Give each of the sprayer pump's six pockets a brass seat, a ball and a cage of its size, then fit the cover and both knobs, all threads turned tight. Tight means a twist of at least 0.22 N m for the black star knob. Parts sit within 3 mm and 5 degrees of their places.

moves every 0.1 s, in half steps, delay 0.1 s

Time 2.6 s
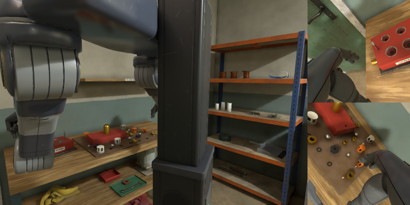C507 R513563541500600500409500542096t515488623i521606624m504606625r487607622l472604602e528549468 L364562435500600500591500458096t515512623i523394624m506394625r490460566l479461560e421551366

R501530497e502538504 L501530497e497536503
R501518497e500528504 L501520497e497528503
R501506497
hold
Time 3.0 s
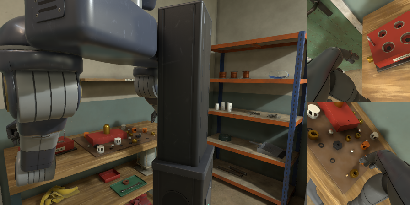C507 R513570541500600500409500542096t515488623i521606624m504606625r487607622l472604602e528557469 L364569435500600500591500458096t515512623i523394624m506394625r490460566l479461560e421559366

hold
hold
hold
L511488491500506500500t500496501i500507501m500504500
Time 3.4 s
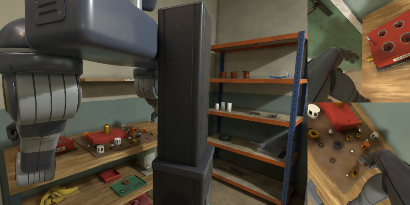C507 R513570541500600500409500542096t515488623i521606624m504606625r487607622l472604602e528557469 L364569435500600500591500458096t515512623i523394624m506394625r490460566l479461560e421559366

L522474486500512500500t500488501i500515501m500512500
L532462482500516500500i501514501m500512500
L535460481500520500500t500487500i501511500m500512500
L532466482500518500500t500488500i500511500m500512500
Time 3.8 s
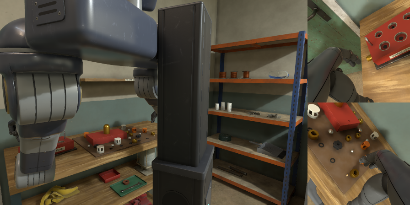C507 R513570541500600500409500542096t515488623i521606624m504606625r487607622l472604602e528557469 L369563433500600500586500449078t515501624i524409626m506406625r490460566l479461560e421560366

L523474488500512500500t500487500i500511500m500512500
L512484493t500494500i500504500m500511500
Lt500496500i500504500m500505500
Lt500497500m500504500
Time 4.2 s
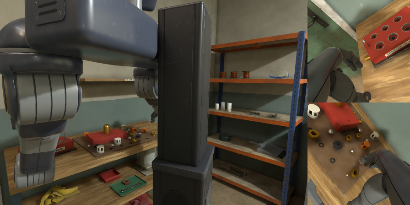C507 R513570541500600500409500542096t515488623i521606624m504606625r487607622l472604602e528557469 L373558431500600500582500443054t515488624i524420626m506420625r490460566l479461560e421560365

Lt500496500
Lt500496500i500502500m500503500
Lt500489499i500506499m500506499r500500497l500500498
Lt500499500i500500499m501499500r499500500l501500500
